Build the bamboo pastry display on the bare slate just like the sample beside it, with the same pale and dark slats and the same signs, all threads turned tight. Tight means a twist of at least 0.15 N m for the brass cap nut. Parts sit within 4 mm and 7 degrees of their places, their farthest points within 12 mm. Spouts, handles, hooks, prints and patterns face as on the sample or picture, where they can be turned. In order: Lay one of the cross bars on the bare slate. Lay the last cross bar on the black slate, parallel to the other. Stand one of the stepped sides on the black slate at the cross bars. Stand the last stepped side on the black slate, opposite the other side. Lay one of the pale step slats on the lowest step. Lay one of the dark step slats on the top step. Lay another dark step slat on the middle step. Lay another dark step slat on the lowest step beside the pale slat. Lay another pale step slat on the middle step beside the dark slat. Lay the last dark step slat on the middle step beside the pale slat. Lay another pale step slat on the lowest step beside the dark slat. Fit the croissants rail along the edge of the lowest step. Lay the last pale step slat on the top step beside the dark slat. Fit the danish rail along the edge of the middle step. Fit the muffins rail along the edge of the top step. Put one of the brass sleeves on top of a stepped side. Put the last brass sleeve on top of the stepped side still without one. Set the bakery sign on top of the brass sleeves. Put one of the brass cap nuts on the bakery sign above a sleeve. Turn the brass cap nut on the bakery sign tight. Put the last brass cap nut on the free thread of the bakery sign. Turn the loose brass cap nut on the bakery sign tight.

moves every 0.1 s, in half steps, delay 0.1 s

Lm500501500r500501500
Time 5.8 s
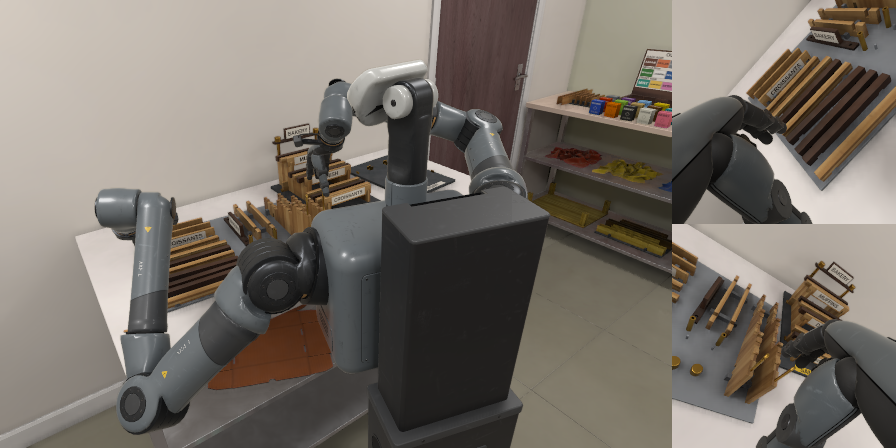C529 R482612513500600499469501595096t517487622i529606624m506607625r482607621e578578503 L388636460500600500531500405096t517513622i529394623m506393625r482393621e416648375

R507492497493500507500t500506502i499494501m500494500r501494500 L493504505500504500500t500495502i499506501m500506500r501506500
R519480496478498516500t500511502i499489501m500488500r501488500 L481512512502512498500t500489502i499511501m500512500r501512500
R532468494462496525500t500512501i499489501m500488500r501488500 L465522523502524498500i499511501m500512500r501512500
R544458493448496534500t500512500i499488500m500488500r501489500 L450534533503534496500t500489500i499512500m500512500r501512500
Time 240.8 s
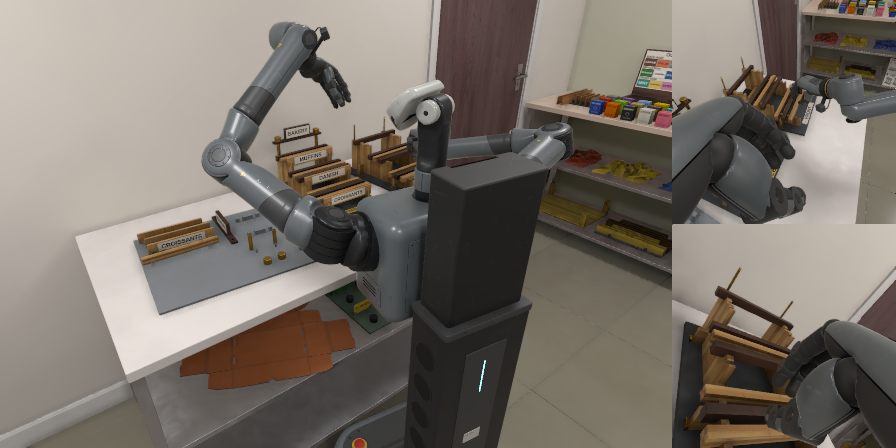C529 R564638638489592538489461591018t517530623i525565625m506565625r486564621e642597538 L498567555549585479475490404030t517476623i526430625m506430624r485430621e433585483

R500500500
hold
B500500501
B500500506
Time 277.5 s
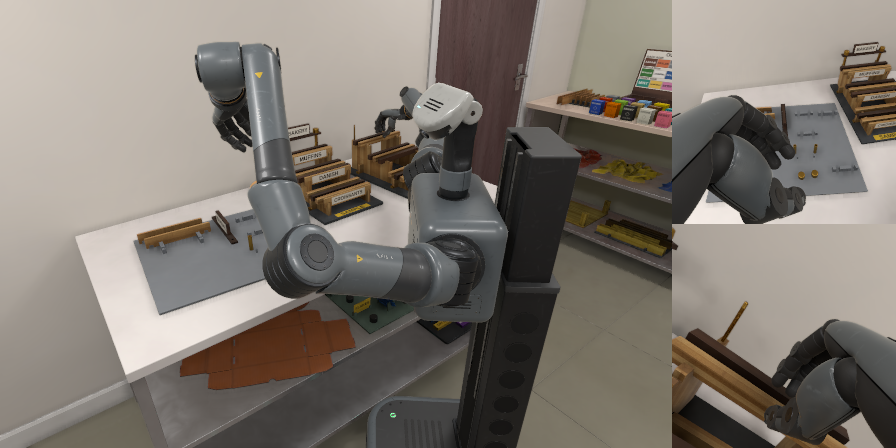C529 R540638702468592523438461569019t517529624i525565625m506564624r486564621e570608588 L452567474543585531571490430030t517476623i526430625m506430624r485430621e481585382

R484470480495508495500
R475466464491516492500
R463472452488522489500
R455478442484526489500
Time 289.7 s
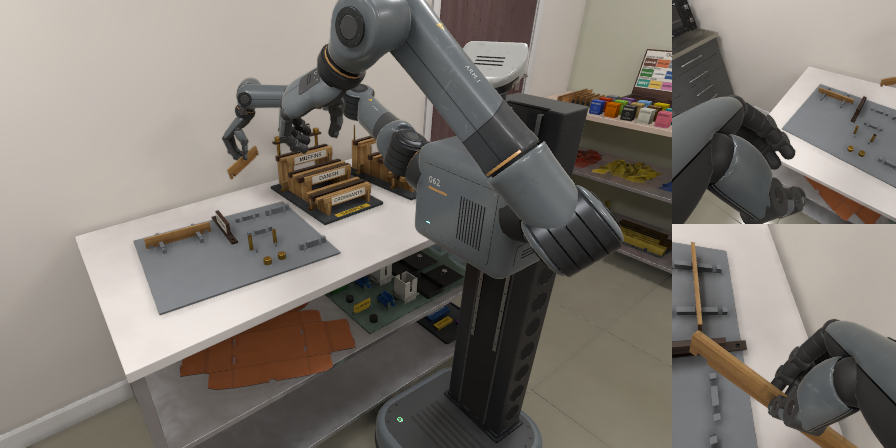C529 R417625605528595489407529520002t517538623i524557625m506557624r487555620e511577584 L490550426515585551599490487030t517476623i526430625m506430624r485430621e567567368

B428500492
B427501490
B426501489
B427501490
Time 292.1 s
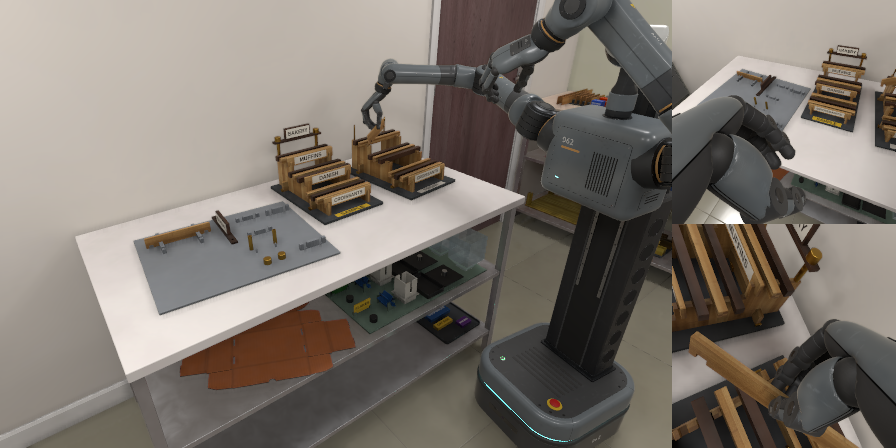C529 R533625680526595486409529530002t516538623i524557625m506556624r487555620e628577651 L587550494520585549597490477030t517476623i526430625m506430624r485430621e660567431

R509484498500484500500
R515474495500464502500
R522480492500442502500
R530492492502426502500
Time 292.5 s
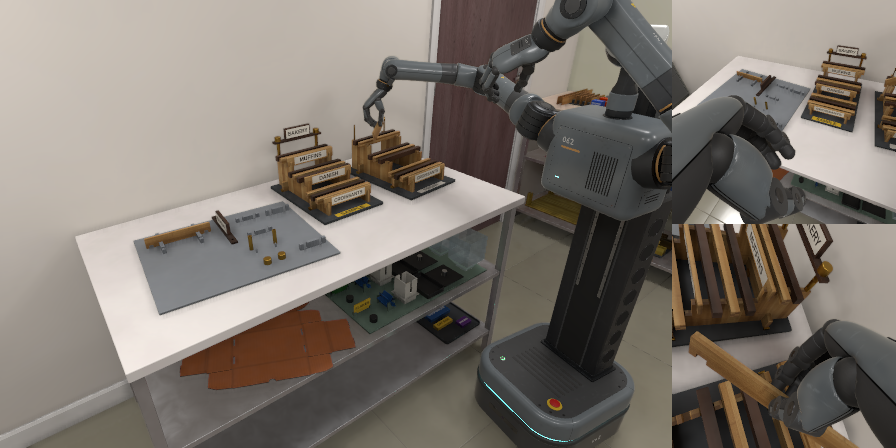C529 R535622680527596489406529518002t516538623i524557625m506556624r487555620e628577652 L587549495520585549597490477030t517476623i526430625m506430624r485430621e660567431

R534502493499418504500
R534508493497418504500
R533512490498418502500
R533512488498416502500
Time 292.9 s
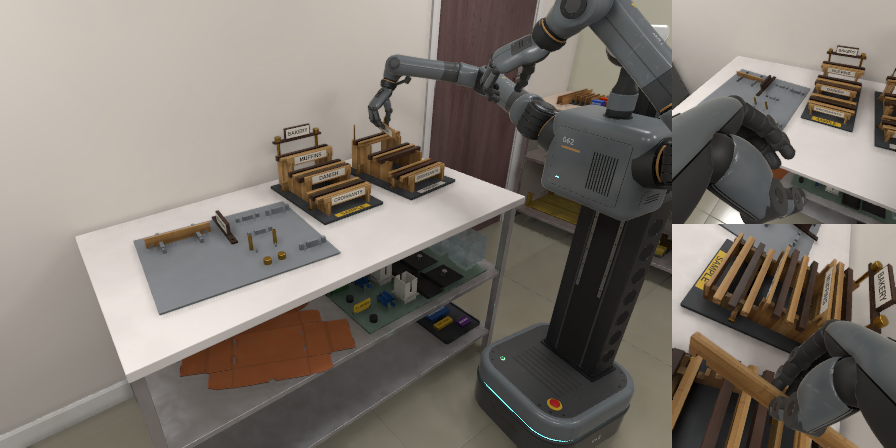C529 R542622678525597506414525456002t516538623i524557625m506556624r487555620e630577652 L587549495520585549597490477030t517476623i526430625m506430624r485430621e660567431

R535512491498416500500
R535514491498416500500
R535514491496418499500
R535514491496416499500
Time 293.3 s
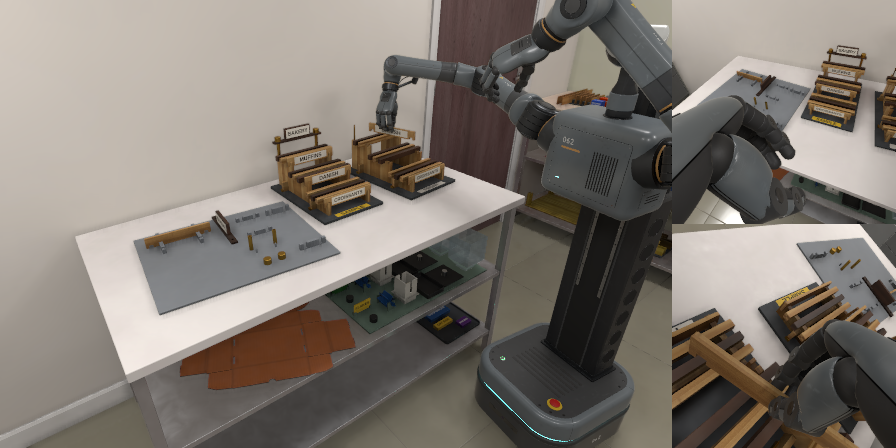C529 R549625676516597517456522413002t516538623i524557625m506556624r487555620e627577651 L587549495520585549597490477030t517476623i526430625m506430624r485430621e660567431

R534514493496416499500
R534516493496418497500e490506498
R536520493497416495500
R534528493499418496500
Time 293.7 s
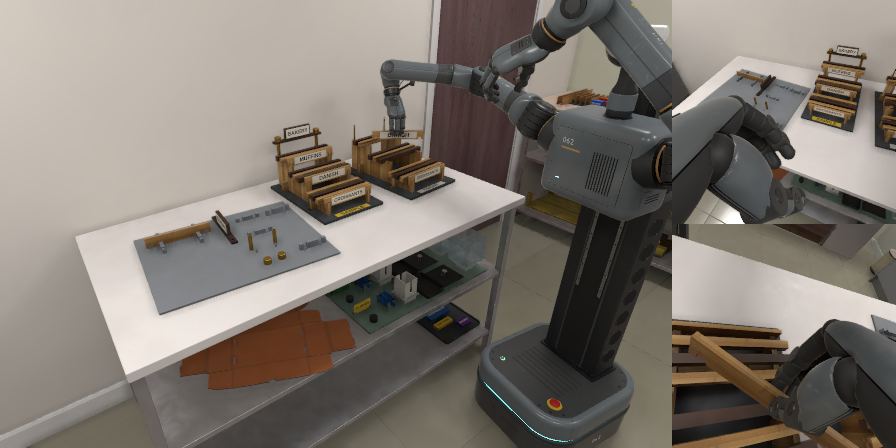C529 R556629675504598520515519403002t516538623i524557625m506556624r487555620e625578651 L587549494520585549597490477030t517476623i526430625m506430624r485430621e660567431

R534544495499422496500
R529556496499430496500
R519556498498454498500
R509544498498478500500
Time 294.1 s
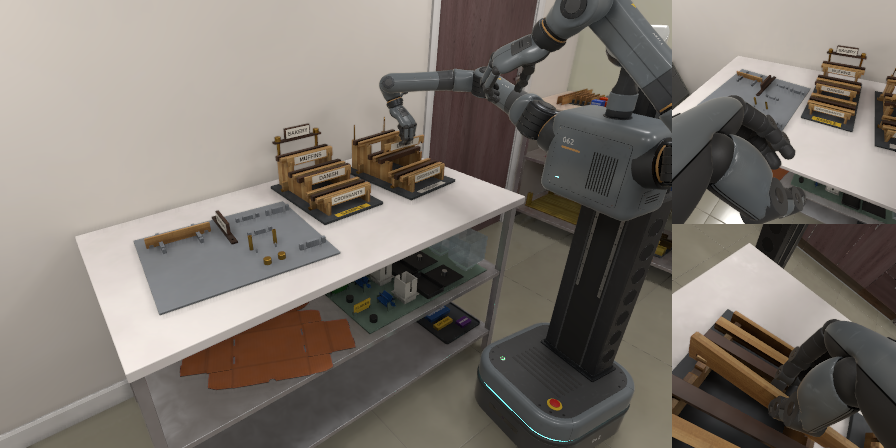C529 R563639674496598518563516424002t516538623i524557625m506556624r487555620e627578651 L587549495520585549597490477030t517476623i526430625m506430624r485430621e660567431

R502524500
hold
hold
hold
R502506500
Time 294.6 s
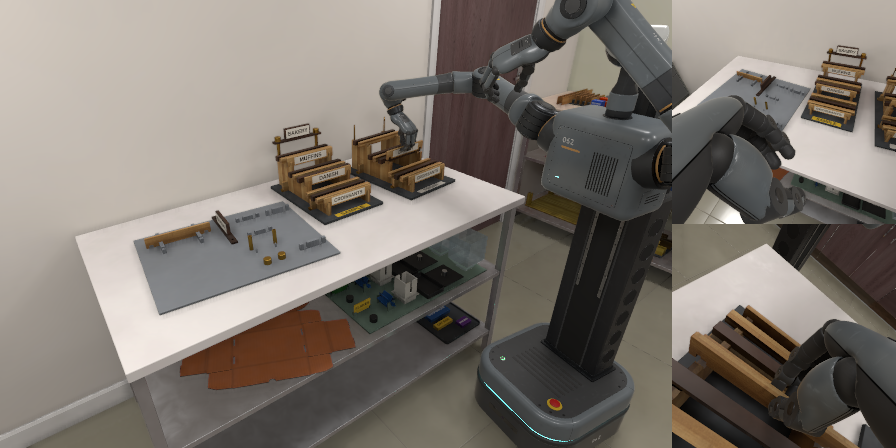C529 R563643674495598517567516428002t516538623i524557625m506556624r487555620e626579651 L587549495520585549597490477030t517476623i526430625m506430624r485430621e660567431

R502516500500500498500
R502522500
R500522500
R500522500t502521492
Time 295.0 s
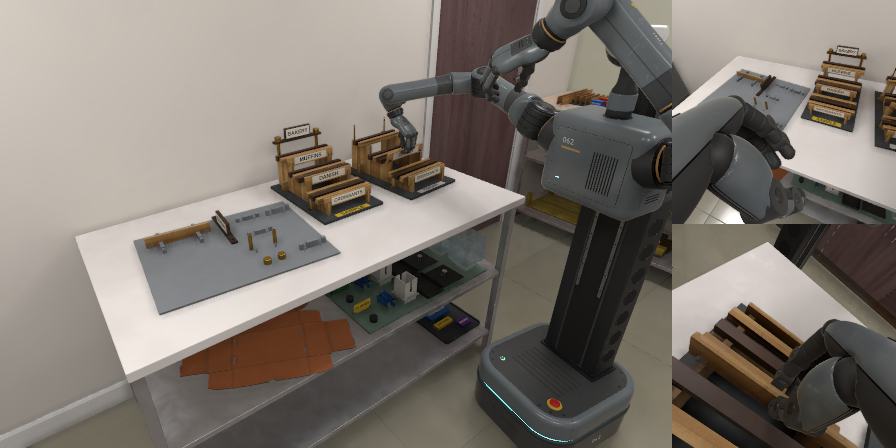C529 R563647674496598517567515427002t516538623i524557625m506556624r487555620e626578651 L587549495520585549597490477030t517476623i526430625m506430624r485430621e660567431

R500520500
R502512500
R502504500
hold
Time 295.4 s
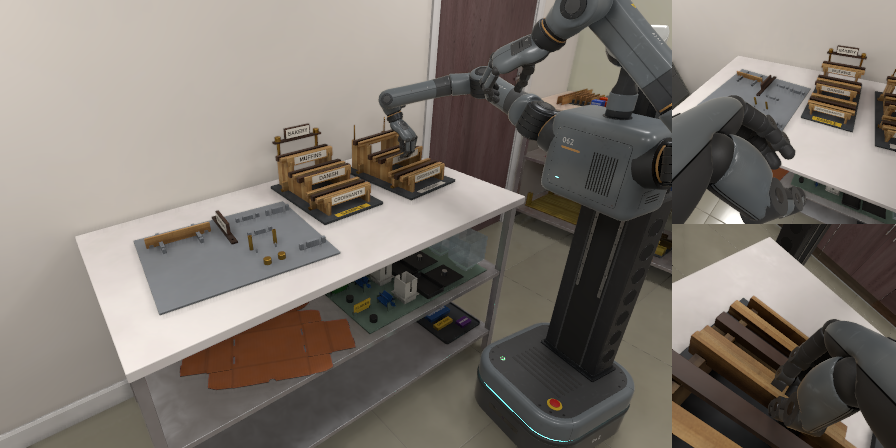C529 R563650674496598517567516427002t516537623i524556625m506556623r487555620e624578651 L587549494520585549597490477030t517476623i526430625m506430624r485430621e660567431

hold
Rt501516494i499487495m500496498r500498499
Rt500506498i500495498m500499499r500499500
Rt500499500i500501500m500501500r500501500
Rt500499500i500501500m500501500r500501500
Rt500499500i500502500m500502500r500502500
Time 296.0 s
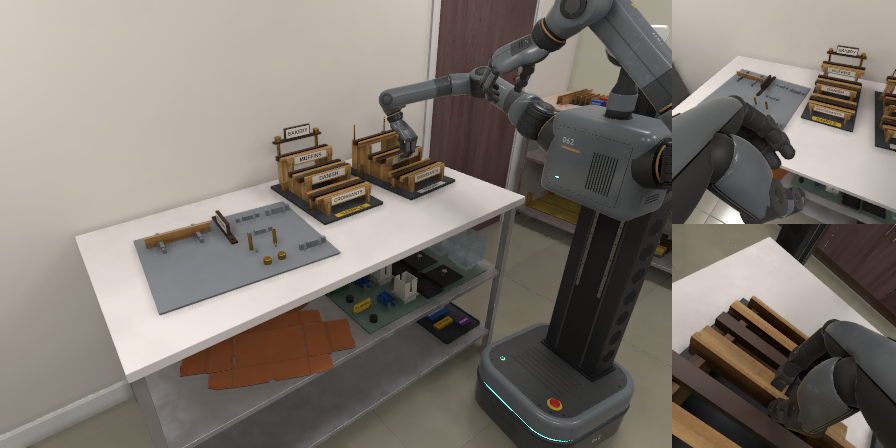C529 R563650674496598517567516427006t516535624i524558625m506557624r487555620e625578651 L587549495520585549597490477030t517476623i526430625m506430624r485430621e660567431

Rt500499500r500502500
R500498500
R500488498m500499500
R500474498500504500500t500498500i500502500m500501500r500502500
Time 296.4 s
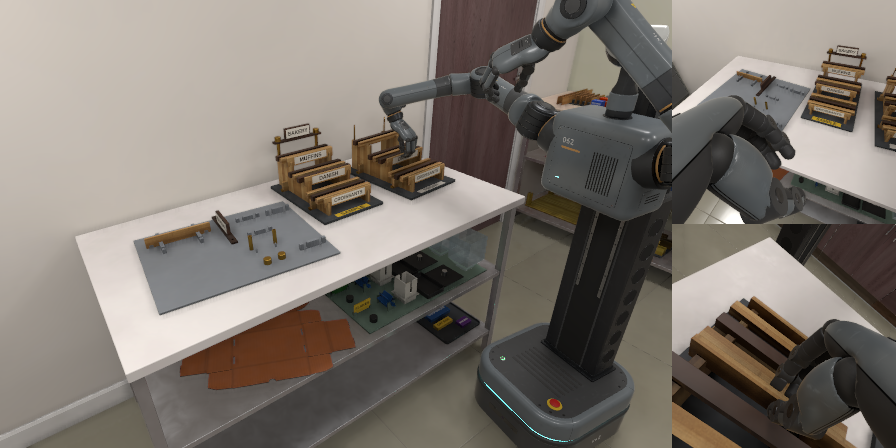C529 R563650674496598517567515427008t516534624i525559625m506559624r486557620e625578651 L587549495520585549597490477030t517476623i526430625m506430624r485430621e660567431

R489462494500520502500t500495500i501505500m500505501r499506500
R478458489502538502500t501495500
R462466484504560503500m500504501r500505501
R453476482504574503500m500502500
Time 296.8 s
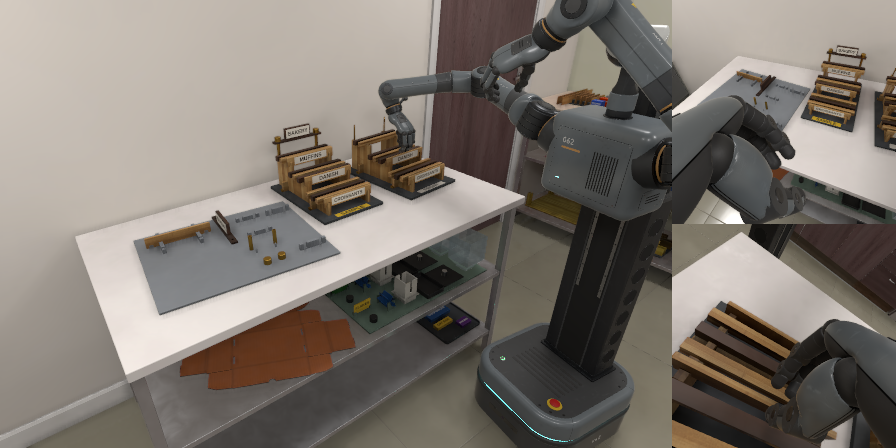C529 R560642672499598519551517416017t516530624i525563625m506563624r486563620e625578651 L587549495520585549597490477030t517476623i526430625m506430624r485430621e660567431

R451482482502578502500
R453486482502572502500
R466490489502556502500
R477492493502538502500
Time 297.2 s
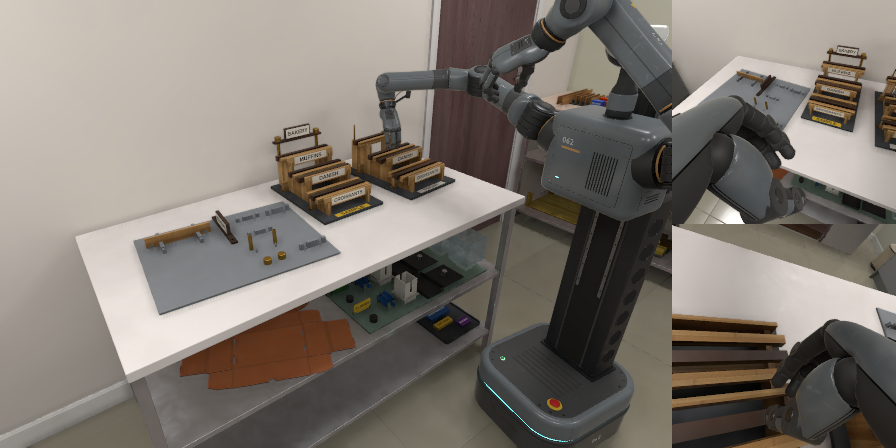C529 R550638668509598520500520402018t517529623i525564625m506564624r486564621e622577649 L587549495520585549597490477030t517476623i526430625m506430624r485430621e660567431

R489496496502520502500
hold
hold
hold
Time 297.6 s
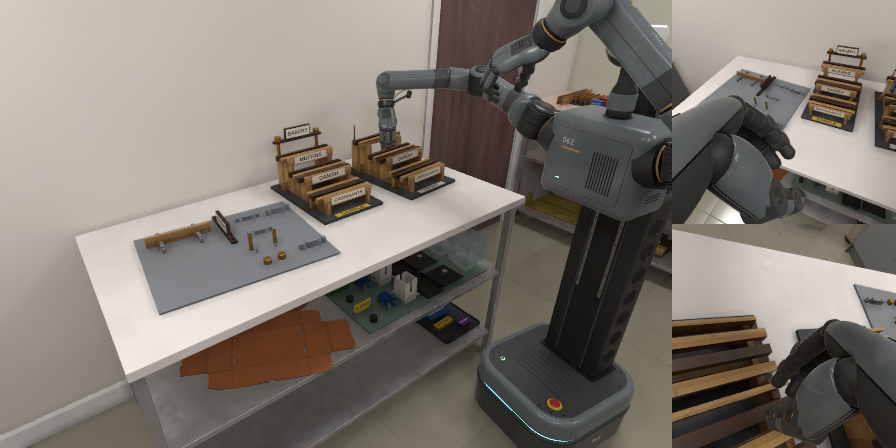C529 R548638668510598519487520403018t517529623i525564625m506564624r486564621e622577650 L587549495520585549597490477030t517476623i526430625m506430624r485430621e660567431

hold
B501500500
B507500499
B517500497
B530500495
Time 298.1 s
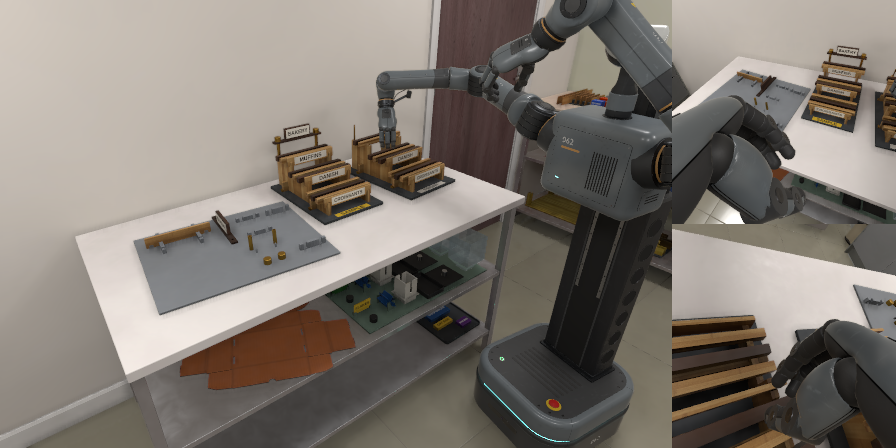C529 R547638667510598519487520403018t517529624i525564625m506564624r486564621e622577649 L586549494520585549597490477030t517476623i526430625m506430624r485430621e659567430

B541500494
R493502496 B551500492
B558499491
B563499490
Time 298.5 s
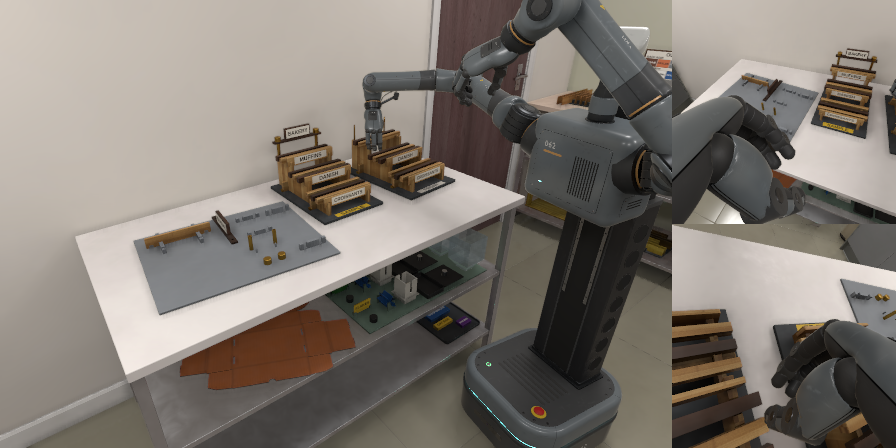C529 R532638661510598519486520403018t517529624i525564625m506564624r486564621e609577643 L568549488521585549596490475030t517476623i526430625m506430624r485430621e643567423

B565499491
B564500492
B561500492
B555500492
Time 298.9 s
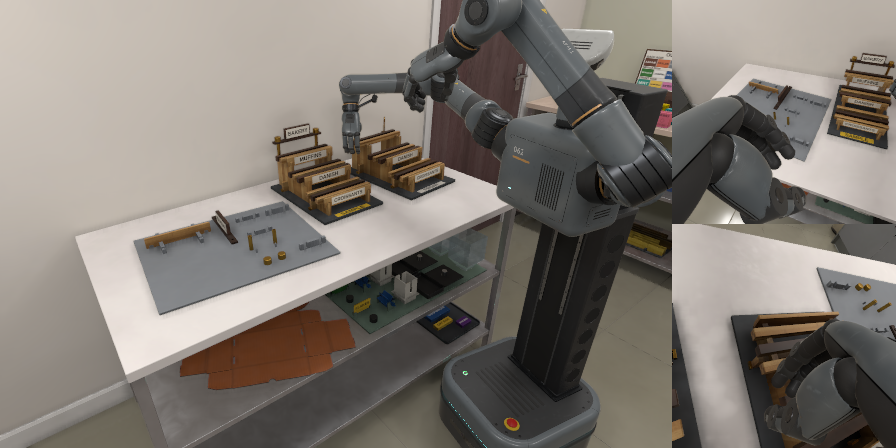C529 R513638655511598519483520404018t517529624i525564625m506564624r486564621e587577634 L544549480522585548596490473030t517476623i526430625m506430624r485430621e615567413

B546500492
B536500494
B524500496
B512500498
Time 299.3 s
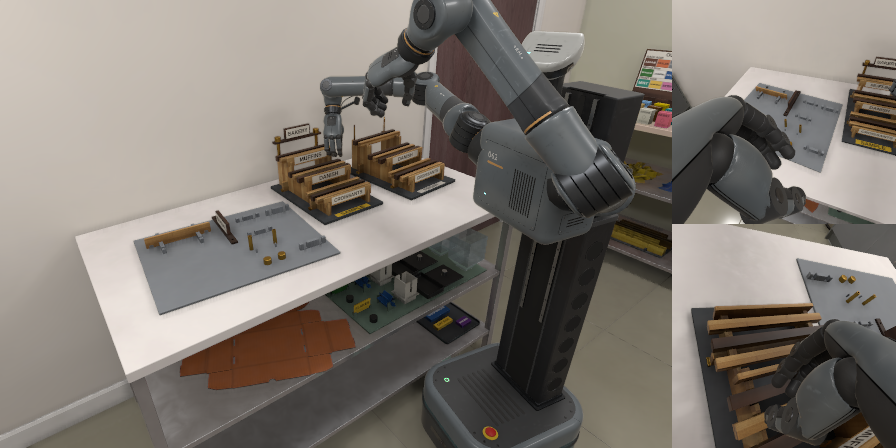C529 R495638649512598519481521404018t517529624i525564625m506564624r486564621e570577627 L522550474524585548595490471030t517476623i526430625m506430624r485430621e593567406

B507500501
B513500507
B526500514
B539501520
